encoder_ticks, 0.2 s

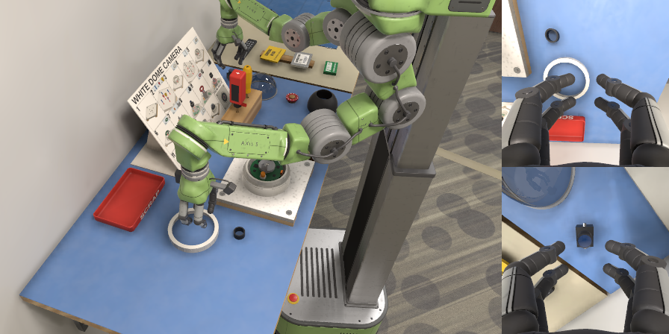R joints 38 -3 50 52 138 123 71, 432 -474 73, 0 1 -100, 88 47 0, 52, tips 19 -34 146, 18 34 146, -18 33 146, -18 -34 147. L joints 20 -28 81 58 56 -143 -69, 435 325 169, 0 0 -100, 26 97 0, 27, tips 19 22 147, 18 -22 146, -18 -21 146, -18 22 147. Torso joints 833. Base. Camera 292 990 1042, 2 -69 -72, -100 -5 2
2485,2018,2613,2639,3613,3450,2854,52,19,-34,146,18,34,146,-18,33,146,-18,-34,147,2276,1728,2969,2704,2690,421,1265,27,19,22,147,18,-22,146,-18,-21,146,-18,22,147,833,0,0,2048

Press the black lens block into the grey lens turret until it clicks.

2485,2022,2604,2639,3619,3440,2860,52,19,-34,146,18,35,146,-18,34,146,-18,-33,147,2276,1728,2969,2704,2690,420,1265,27,19,23,146,18,-22,146,-18,-21,146,-18,21,147,833,0,0,2048
